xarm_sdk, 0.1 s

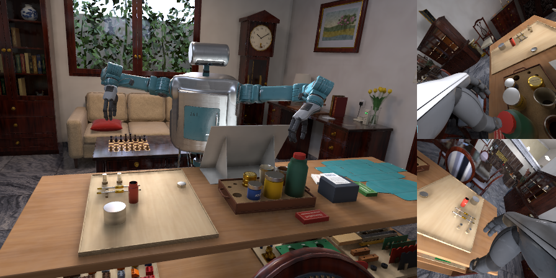R 468 -359 1094, 0 0 -100, 98 18 0, 67, tips 16 6 124, 24 87 125, 7 88 126. L 555 464 1100, 0 0 -100, -81 59 0, 56, tips 15 -11 124, 23 -82 125, 7 -82 125. Base. Camera 1699 289 1391, -95 -15 -28, -17 98 6
right.set_servo_cartesian([467.5, -358.6, 1094.2, -179.9, 0.0, 100.1])
right.set_gripper_position(590)
right.move_thumb(15.5, 5.9, 124.4)
right.move_index(23.9, 87.3, 125.3)
right.move_middle(6.6, 87.8, 125.8)
left.set_servo_cartesian([555.5, 464.5, 1100.1, -179.7, 0.0, -126.2])
left.set_gripper_position(497)
left.move_thumb(15.2, -11.1, 124.5)
left.move_index(23.4, -81.9, 125.5)
left.move_middle(6.6, -82.5, 124.9)
base.move(0.0, 0.0, 0.0)

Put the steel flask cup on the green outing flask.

right.set_servo_cartesian([468.5, -359.9, 1093.1, -179.8, -0.1, 100.1])
right.set_gripper_position(594)
right.move_thumb(15.6, 5.0, 124.4)
right.move_index(23.8, 86.8, 125.3)
right.move_middle(6.6, 88.0, 125.8)
left.set_servo_cartesian([556.5, 463.0, 1100.1, -179.9, 0.0, -126.2])
left.move_thumb(15.8, -11.3, 124.5)
left.move_index(23.4, -82.0, 125.5)
left.move_middle(6.6, -82.3, 124.9)
base.move(15.4, -29.7, 0.0)
